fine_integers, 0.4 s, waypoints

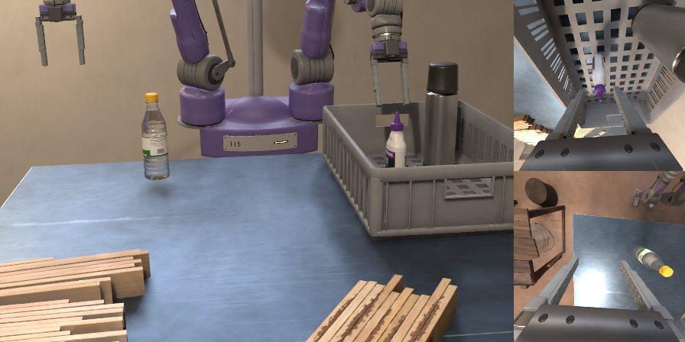R 391 -514 1100, 0 0 -100, 0 100 0, 80. L 582 270 1004, 42 0 -91, 0 100 0, 54. Camera 2208 -166 1357, -95 7 -30, 8 100 -3
39101,-51435,110032,1,31410,0,8000,58243,27042,100378,-8,27051,-6,5364

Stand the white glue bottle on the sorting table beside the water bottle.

39128,-51431,110025,1,31413,0,8000,62142,26955,91607,-20,27066,-2,5364
